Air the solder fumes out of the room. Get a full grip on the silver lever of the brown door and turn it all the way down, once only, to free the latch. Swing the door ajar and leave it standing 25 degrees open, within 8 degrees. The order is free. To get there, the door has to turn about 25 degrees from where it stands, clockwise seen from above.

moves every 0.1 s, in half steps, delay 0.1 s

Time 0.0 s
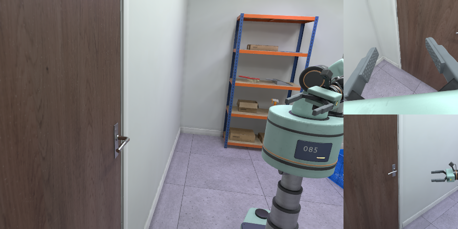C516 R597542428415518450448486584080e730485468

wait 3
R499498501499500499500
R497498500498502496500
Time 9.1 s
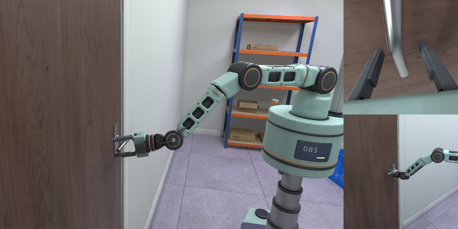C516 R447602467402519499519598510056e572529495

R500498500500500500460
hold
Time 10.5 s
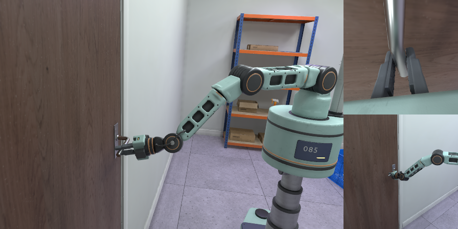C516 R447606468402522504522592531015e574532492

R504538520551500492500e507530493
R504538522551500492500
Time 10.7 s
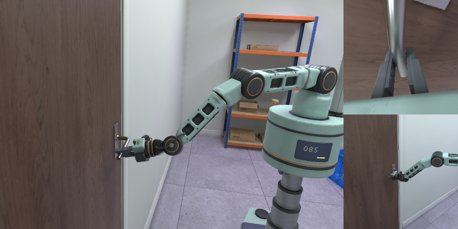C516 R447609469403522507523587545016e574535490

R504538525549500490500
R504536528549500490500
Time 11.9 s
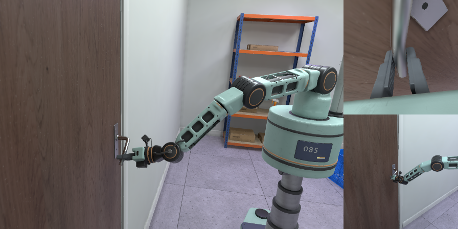C516 R448616474404523516527560575017e576544488

R557512503503510497500
R573512496500514497500e517454467
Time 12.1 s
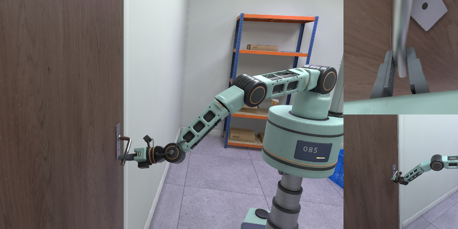C516 R451616473404523518529560575017e576541487

R586506485490516499500e516448464
R591498474479518503500
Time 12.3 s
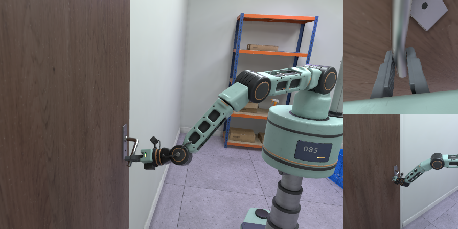C516 R458616472405523522532561572017e578537483

R590492465471518506500
R584488463469516507500
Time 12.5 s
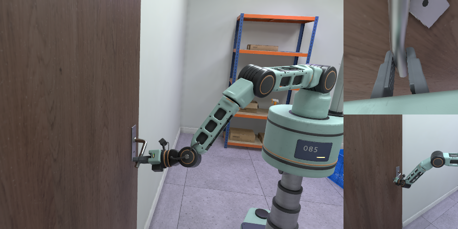C516 R467614468406524526535568565016e580531479

R577488462468514509500
R572484462468514509500e519464476
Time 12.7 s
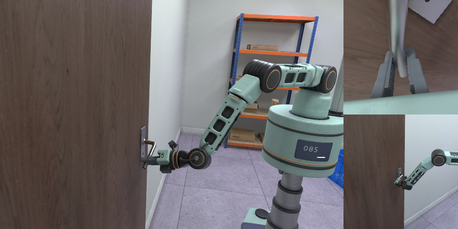C516 R475613464407524528536575555016e583526476

R570484461468514512500e522466479
R569482459468514512500e522470479
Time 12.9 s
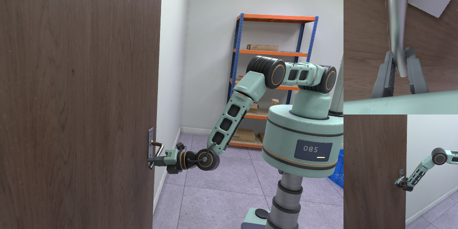C516 R481611460408524530535582544016e585522473

R570480458467514513500e523472478
R571478457468514514500
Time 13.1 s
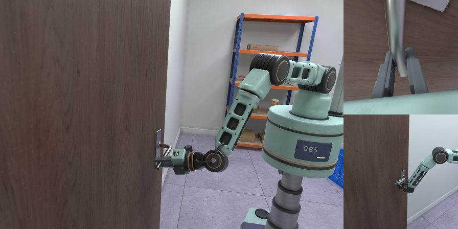C516 R488608456408523532533588533015e587519471

R574478454468514514500
R575478452470516516500
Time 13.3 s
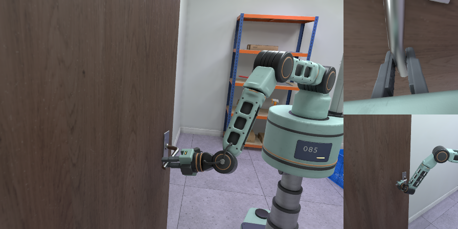C516 R494606452408522534530593522015e589516469

R570480455474514514500
R562484458479512511500
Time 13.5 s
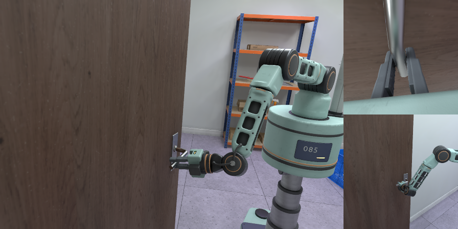C516 R501603448409520537526596511015e592514466

R544492469488508508500
R529496480493506505500
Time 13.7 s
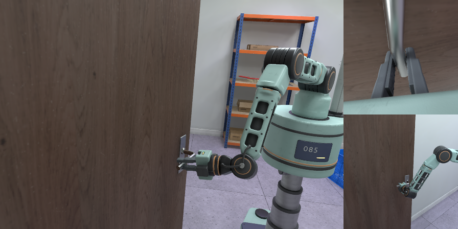C516 R507602444410520539523597503015e595513463

R514500491
R505502497
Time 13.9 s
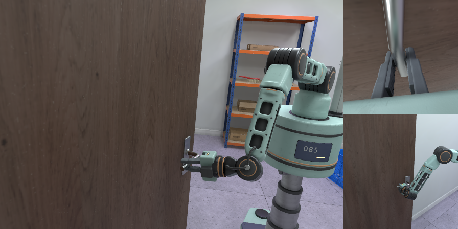C516 R510601442411519540522598502015e597513461

hold
hold
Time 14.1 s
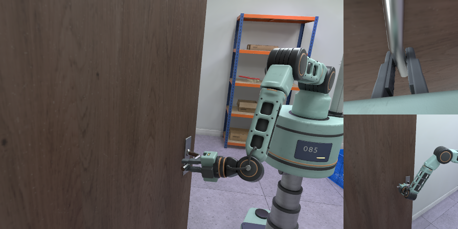C516 R510601442411519541521598501015e597513461

R500502500500500500540
R501502499500500500540
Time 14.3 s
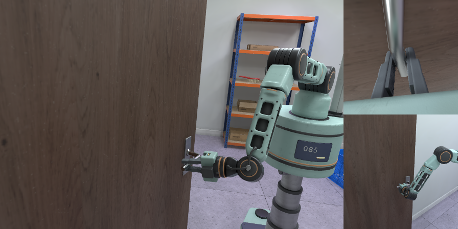C516 R510601442411519541521598501015e597513461

R503502500500500500540
R503500500500500500540
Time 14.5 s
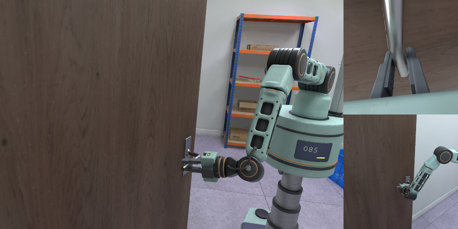C516 R510602442411519541522598501025e597513461

R503496500500500500529
R508496497
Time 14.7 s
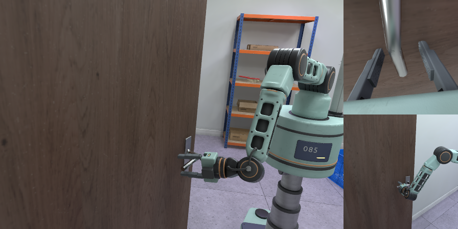C516 R510602442411519541522598501055e597513461

R523494489e505492497
R546488479e514484491
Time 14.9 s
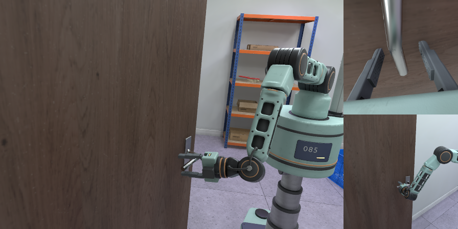C516 R511602441411519541522598502063e597513461

R572482468e527476482
R590480460e540472474
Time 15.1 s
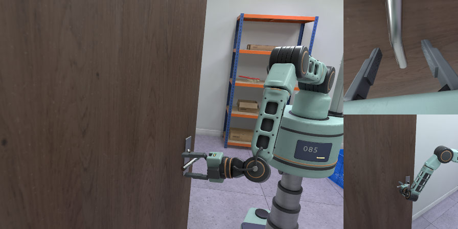C516 R516600439411519540522598501065e598512460

R598480456e544472472
R594478458e541474475
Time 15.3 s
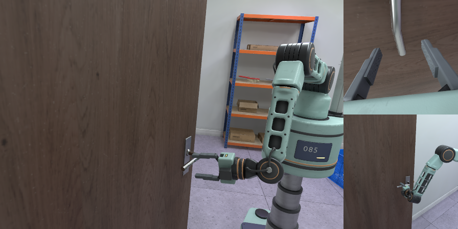C516 R525599435411519540522598502065e602509458

R576482466
R553488477
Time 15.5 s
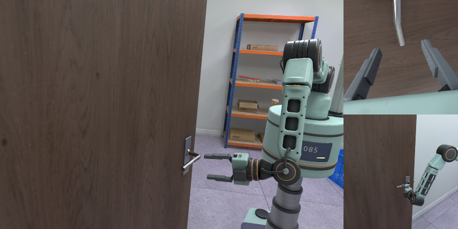C516 R534597431411519540522598502065e606506455

R529494489
hold
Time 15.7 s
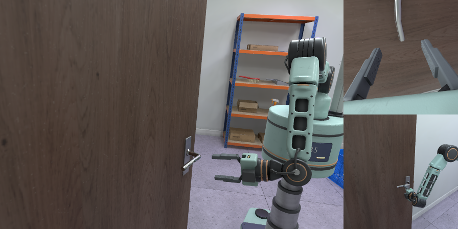C516 R538596429411519540522598501065e609505454

hold
hold
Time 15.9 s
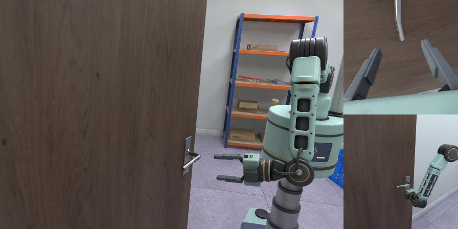C516 R539595429411519540522598502065e609505453

hold
hold
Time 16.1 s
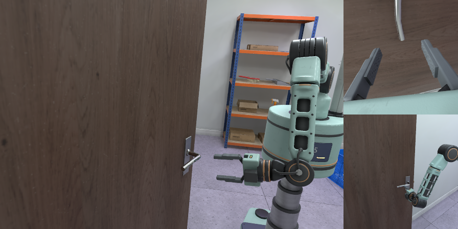C516 R539595429411519541522598502065e609505453

hold
hold
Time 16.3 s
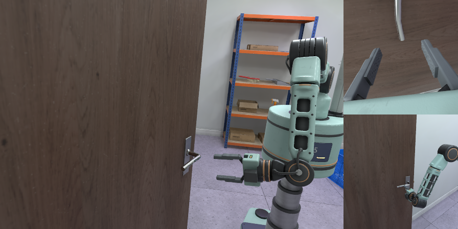C516 R539595429411519541522598501065e609505453

hold
hold
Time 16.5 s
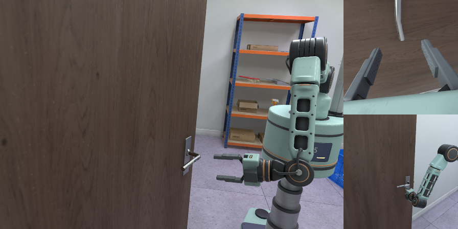C516 R539595429411519541522598501065e609505453

hold
hold
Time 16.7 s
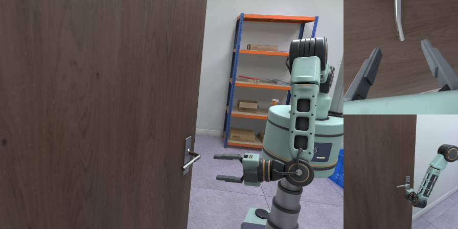C516 R539595429411519541522598501065e609505453

hold
hold
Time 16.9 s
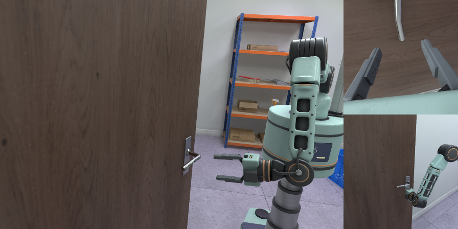C516 R539595429411519541522598501065e609505453

hold
hold
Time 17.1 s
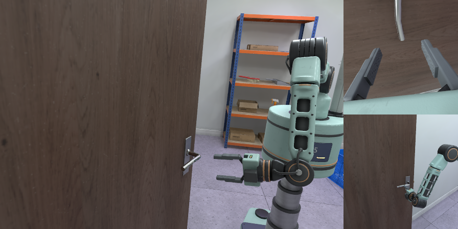C516 R539595429411519541522598501065e609505453

hold
hold
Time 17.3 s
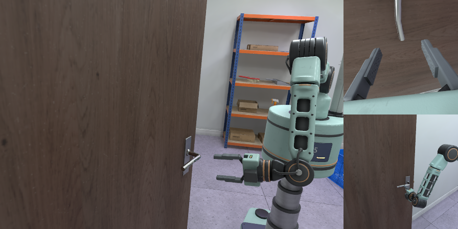C516 R539595429411519541522598501065e609505453

done
